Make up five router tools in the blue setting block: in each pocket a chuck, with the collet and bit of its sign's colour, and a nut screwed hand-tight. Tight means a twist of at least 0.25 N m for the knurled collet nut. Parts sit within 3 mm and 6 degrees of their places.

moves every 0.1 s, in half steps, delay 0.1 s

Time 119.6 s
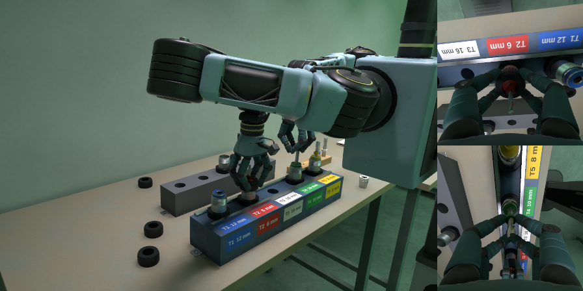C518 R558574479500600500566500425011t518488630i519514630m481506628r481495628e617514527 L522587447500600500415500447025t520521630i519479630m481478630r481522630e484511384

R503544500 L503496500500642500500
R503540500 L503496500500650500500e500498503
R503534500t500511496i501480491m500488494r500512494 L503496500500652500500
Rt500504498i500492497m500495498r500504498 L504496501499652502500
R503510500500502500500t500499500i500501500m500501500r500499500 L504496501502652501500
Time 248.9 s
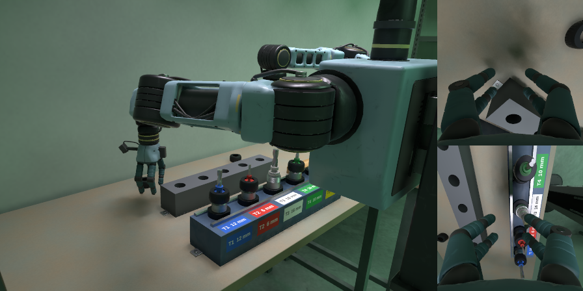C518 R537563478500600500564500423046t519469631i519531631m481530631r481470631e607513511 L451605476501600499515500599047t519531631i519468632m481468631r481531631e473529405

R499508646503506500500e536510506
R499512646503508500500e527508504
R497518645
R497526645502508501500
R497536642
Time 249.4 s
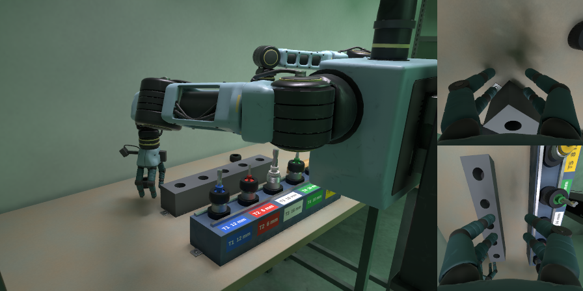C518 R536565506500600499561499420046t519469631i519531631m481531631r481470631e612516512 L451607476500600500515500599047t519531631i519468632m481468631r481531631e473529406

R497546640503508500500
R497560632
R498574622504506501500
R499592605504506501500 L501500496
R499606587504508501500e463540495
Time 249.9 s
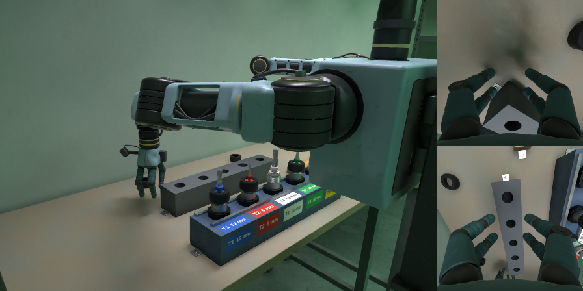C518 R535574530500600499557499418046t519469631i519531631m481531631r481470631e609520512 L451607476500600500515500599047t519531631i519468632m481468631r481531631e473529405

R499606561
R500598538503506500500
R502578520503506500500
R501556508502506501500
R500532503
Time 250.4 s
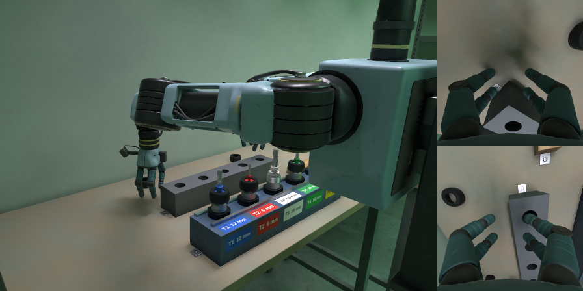C518 R534594543501600499554499416046t519469631i519531631m481531631r481470631e604528511 L451607476500600500515500599047t519531631i519468632m481468631r481531631e473529405

R501516498502504501500
hold
hold
hold
R501498498
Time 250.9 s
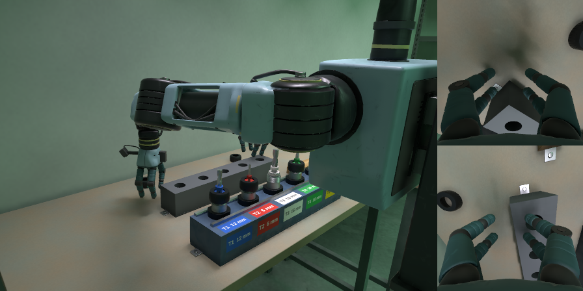C518 R534597543500600500552500414046t519469631i519531631m481531631r481470631e604529511 L451607476500600500515500599047t519531631i519468632m481468631r481531631e473529405

hold
hold
L501498496
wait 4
B505498500
B515494500
B527489500
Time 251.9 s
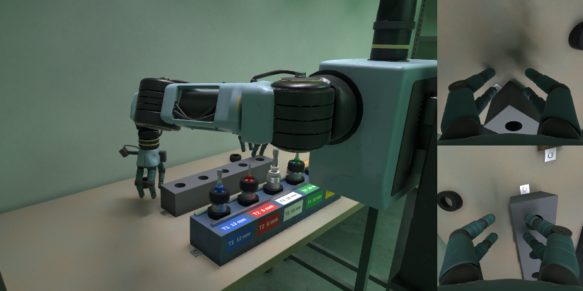C518 R534597543500600500552500414046t519469631i519531631m481531631r481470631e603529512 L451607476500600500515500599047t519531631i519468632m481468631r481531631e473529406

B536486499
L499502507 B543483499
B547481499
B547481500
B544483499
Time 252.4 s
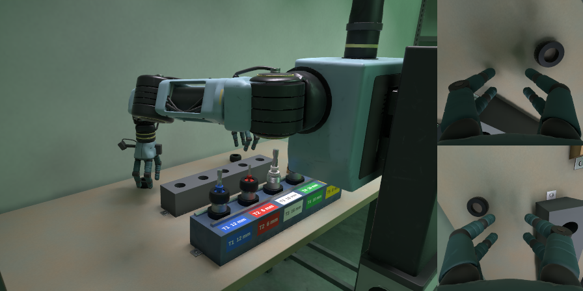C518 R527597565500600500551500414046t519469631i519531631m481531631r481470631e595529535 L443607498501600500516500599047t519531631i519468632m481468631r481531631e465529430

B537485499
B528489499
B517493500
L502496491502500501500
hold
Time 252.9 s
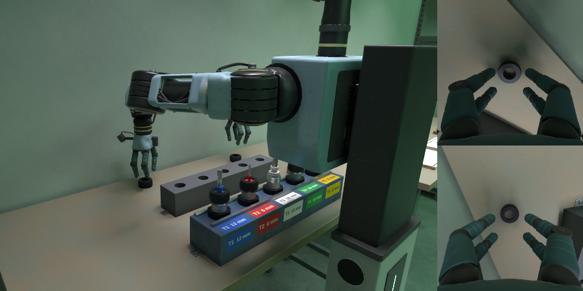C518 R522598581500600500551500414046t519469631i519531631m481531631r481470631e592529548 L438607514500600500516500599047t519531631i519468632m481468631r481531631e460529442

hold
hold
L502502501
hold
hold
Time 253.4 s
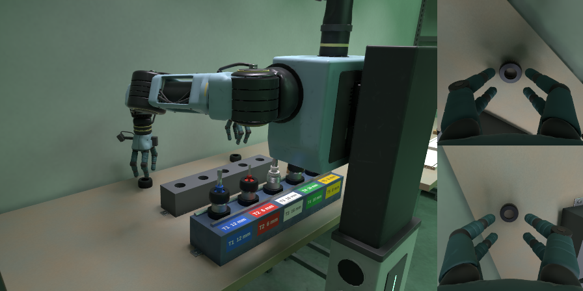C518 R522597580500600500551500414046t519469631i519531631m481531631r481470631e591529548 L438607513500600500516500599047t519531631i519468632m481468631r481531631e460529442

hold
hold
hold
hold
R497512497 L500512497
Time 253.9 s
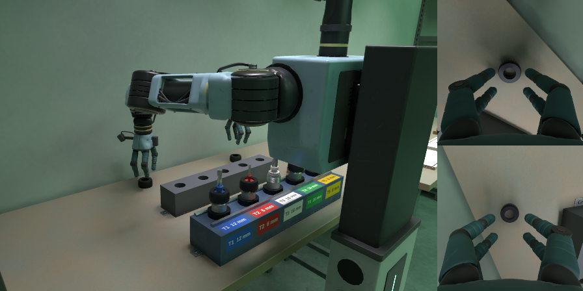C518 R522597580500600500551500414046t519469631i519531631m481531631r481470631e591529548 L439607513500600500516500599047t519531631i519468632m481468631r481531631e460529442

R494530495 L498526496
R494558495 L498542496
R497582495 L498552496t500494500i500507500m500506500r500494500
R500590497 L500548497t500496499i500506499m500506499r500494499
R503584497t500506500i500494500m500494500r500506500 L501538496t500485496i500523493m500523494r500477494
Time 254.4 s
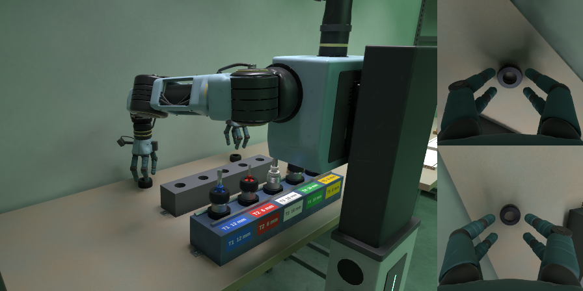C518 R521606580500600500551500414046t519469631i519531631m481531631r481470631e588535546 L438613513500600500516500599042t519529631i519471632m481470631r481529631e462533444

R503564497t500503500i500495500m500495500r500504500 Lt500495500i500506500m500505500r500495500
R503542497t500514496i500478494m500479494r500521494 L501510496500502500500t500500501i500501500m500501500r500499500
R500524497t500505500i500495500m500495500r500505500 Lt500488497i500520494m500520494r500480494
R500512497500502500500i500501501m500501501r500499501 L500506497500502500500t500474489i500538481m500538481r500461481
Rt500509498i500483495m500484495r500517495 L501502498t500467483i500546470m500546471r500453470
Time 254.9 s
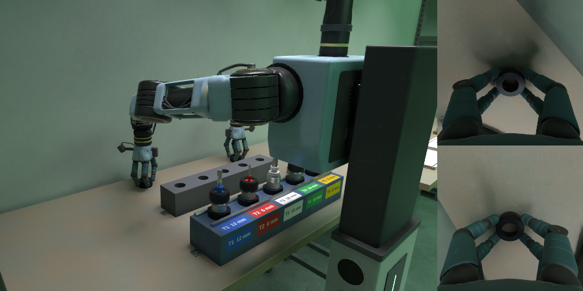C518 R521616580500600500551500414031t519476630i519524630m481523630r481475630e586539545 L438617513500600500516500599032t519525631i519477631m481476631r481524631e463535445

Rt500522491i500463482m500465483r500536483
R501500498t500531484i500452468m500453469r500548469 Lt499470485
Ri500453469m500455470r500546470 Lt498472486
Rm500456472r500545471
Rt498528486
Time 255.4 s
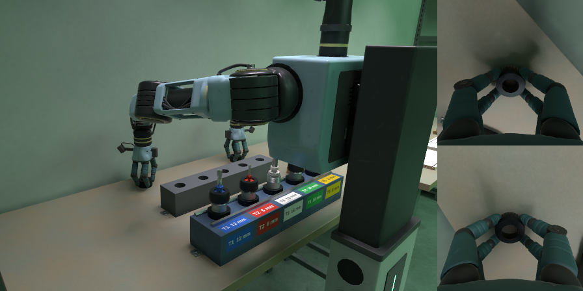C518 R521617580500600500551500414027t520479629i519522630m481521630r481478630e586539545 L438617513500600500517500599026t521521629i519479630m481478630r481522630e463535445

Ri500455470
hold
hold
R500496497
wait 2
R501476496 L501480496
R501454496 L503458497500498500500
R502426494502492501500e515462513 L504424495500484500500
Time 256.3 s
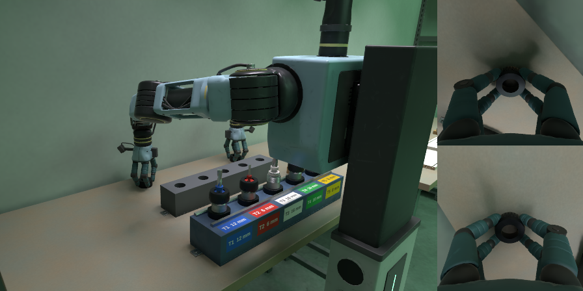C518 R521617580500600500551500414027t520479629i519522630m481521630r481478630e586539545 L438617513500600500517500599026t520521629i519479630m481478630r481522630e463535445

R503404490500482500500e518452512 L511398493500470500500
R509382479500474500500e526444516 L519374490500458500500
R512370466500470500500e538442513 L531362484500452500500
R518368450500470500500e547442512 L548358480500450500500
R523372434500468500500 L564362472500450500500t498473487i501544471m501545471r501455470
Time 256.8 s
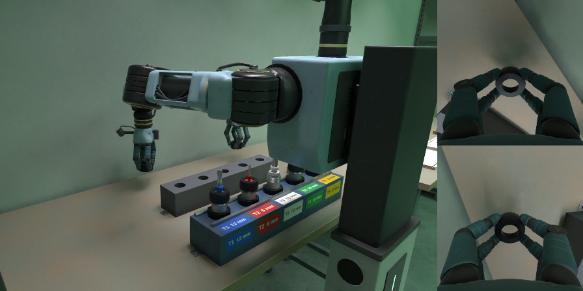C518 R522599578500600500560500420027t520479629i519522630m481521630r481478630e592530548 L440599512500600500499500600026t520521629i519479630m481478630r481522630e458524439

R531384414498468499500 L583374465500450500500i501544471m501545471r501455470
R536396400498468499500 L598386459498450499500i501544471m501544471r501455470
R540412388498468499500 L612402455498450499500i501544471m501544471r501455470
R543426378498468499500 L623416451498450499500i501544471m501544471r501455470
R546440372498468499500e545476498 L631432447498450499500i501544471m501544471r501455470e504446473
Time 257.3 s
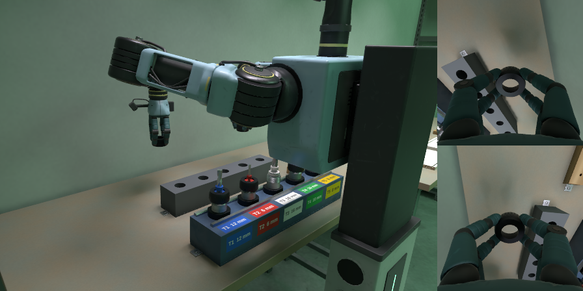C518 R528576560499600501576501435027t520479629i519522630m481521630r481478630e605520549 L457573506499600501463499593026t520521629i519479630m481478630r481522630e454507428

R548452366498468499500 L637444447498450499500i501544471m501544471r501455470
R548462363498470499500i501455470m501457472r501545471 L641456445498448499500i501544471m501544471r501455470
R547470360498470499500i501455470m501457472r501545471 L644466445500448497500i502544471m502544471r502455470
R547478360498470499500i501455470m501457472r501544471 L644474445500448497500i502544471m502544471r502455470
R546486365498468499500i501455470m501457472r501544471e504490498 L639482444500450497500i502544471m502544471r502455470
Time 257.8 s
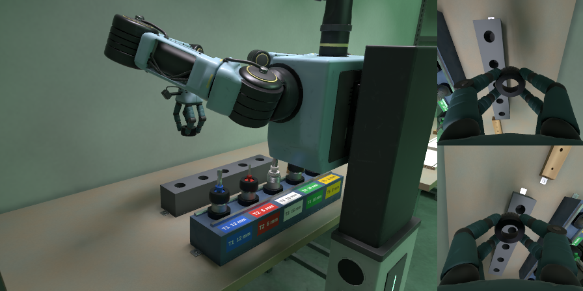C518 R536568537499600501587501451027t520479629i519522630m481521630r481478630e612517549 L481564497499600501437499577026t520521629i519479630m481478630r481522630e456500425

R542490379498468499500i501455470m501457472r501544471e498488499 L627488449498450499500i502544471m502544471r502455470
R535494397498468499500t498528487i501455470m502457472r501544471 L609494455498450499500i502544471m502544471r502455470
R528496422497468497500i502455470m502457472r502544471 L582496466498450499500i502544470m502544470r502455469e523470519
R519498446497470497500i502455470m502457472r502544471 L559498476500452497500i502544470m502544470r502455469e520474514
R511498468497478500500i502455470m502457472r502544471 L534498487500464497500i502544470m502544470r502455469
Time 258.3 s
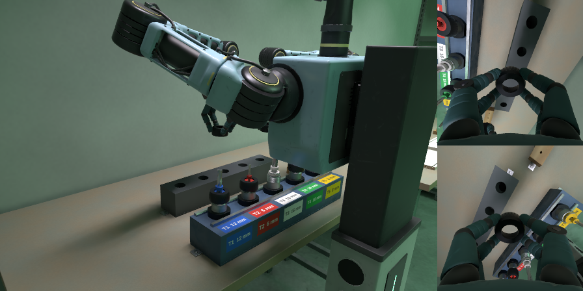C518 R543566515500600501595501470027t520479629i519522630m481521630r481478630e612516549 L504562488499600500415499552026t520521629i519479630m481478630r481522630e460493427

Ri502455470m502457472r502544471 Lt497473488i502544471m502544471r502455470
Ri502455470m502457472r502544471 Li502544471m502544471r502455470
Ri502455470m502457472r502544471 Li502544470m502544470r502455469
Ri502455470m502457472r502544471 Li502544470m502545470r502455469
Ri502455470m502457472r502544471 Li502543471m502545470r502455469
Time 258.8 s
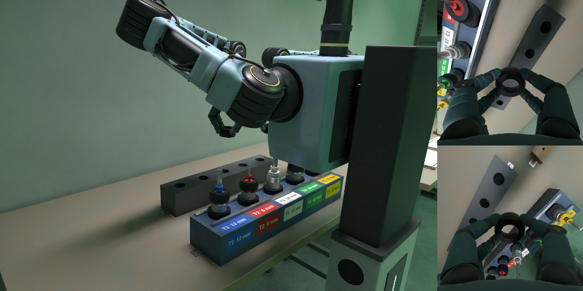C518 R545566512499600500598501479027t520479629i519522630m481521630r481478630e611515549 L508562487500600500408500538026t520522629i519479630m481478630r481522630e461491428

Ri502455470m502457472r502544471 Li502543471m502544470r502455469 B499500500
Ri502455470m502457472r502544471 Li502543471m502544470r502455469 B492497500
Ri502455470m502457472r502544471 Li502543471m502544470r502455469 B479491500
Ri502455470m502457472r502544471 Li502543471m502544470r502455469 B464485500
Ri502455470m502457472r502545471 Li502543471m502544470r502455469 B453480500
Ri502455470m502457472r502545471 Li502543471m502544470r502455469 B446478500
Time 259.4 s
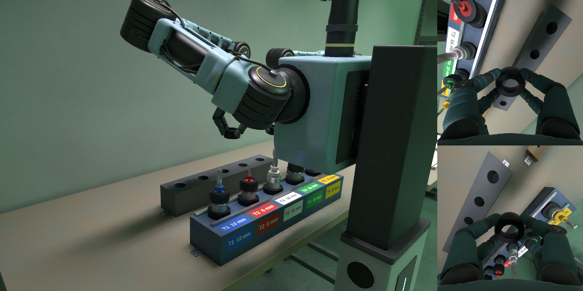C518 R550566508500600500598500479027t520479629i519522630m481521630r481478630e619515545 L514562484501600500408501538026t520522629i519479630m481478630r481522630e469491424

Ri502455470m502457472r502544471 L505498497i502543471m502544470r502455469 B445477500
Ri502455470m502457472r502544471 Li503543471m503544470r502455469 B450479500
Ri502455470m502457472r502544471 Li503543471m503544470r503455469 B461483500
Ri502455469m502457472r502545471 Li503543471m503544470r503455469 B475490500
Ri502455469m503457472r502545471 Li503543471m503544470r503455469
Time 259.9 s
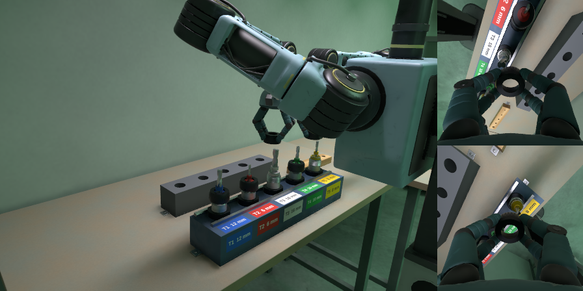C518 R578566495499600500598501479027t520479629i519522630m481521630r481478630e643516533 L541561470499600500408499538026t520522629i519479630m481478630r481522630e493491412

Ri503455470m503457472r503545471 Li503543471m503544470r503455469
Ri503455470m503457472r503544471 Li503543471m503544470r503455469
Ri503455470m503457472r503544471 Li503543471m503544470r503455469
Ri503455470m503457472r503545471 Li503543471m503544470r503455469
Ri503455469m503457472r503545471 Li503543471m503545470r503455469
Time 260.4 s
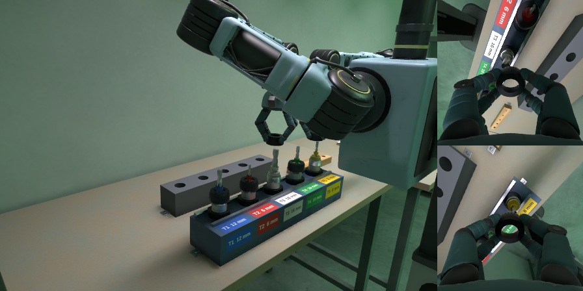C518 R578566495500600500598500479027t520479629i519522630m481521630r481478630e645516532 L541562470500600500408500538026t520522629i519479630m481478630r481522630e495491411

R504498495i503455470m503457472r503545471 Li503543471m503544470r503455469
Ri503455470m503457472r503544471 Li503543471m503544470r503455469
Ri503455470m503457472r503544471 Li503543471m503544470r503455469
Rt497527487i503455469m503457471r503545470 Li503543471m503544470r503455469
Ri503455469m503457472r503545471 Li503543471m503545470r503455469
